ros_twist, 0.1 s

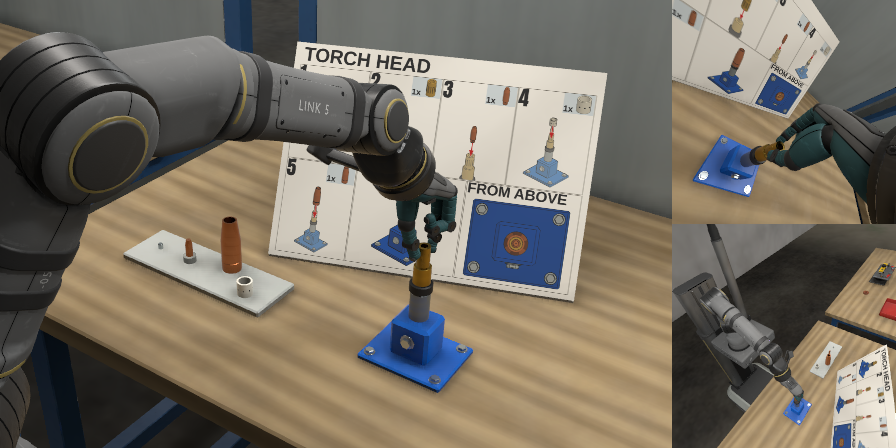R 557 -125 154, 0 -1 -100, 97 -25 1, 6, tips 14 26 105, 13 52 106, 5 37 60. Base. Camera -166 -500 660, 71 49 -51, 57 -82 2

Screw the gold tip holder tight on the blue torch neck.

twist: {linear: {x: 0.000, y: 0.000, z: 0.000}, angular: {x: 0.00, y: 0.00, z: 0.00}}
gripper: {position: 0.010}
thumb: {thumb_x: -0.031, thumb_y: 0.009, thumb_z: 0.000}
index: {index_x: 0.038, index_y: 0.005, index_z: -0.003}
middle: {middle_x: 0.000, middle_y: 0.000, middle_z: 0.000}
cmd_vel: {linear: {x: 0.000, y: 0.000}, angular: {z: 0.00}}
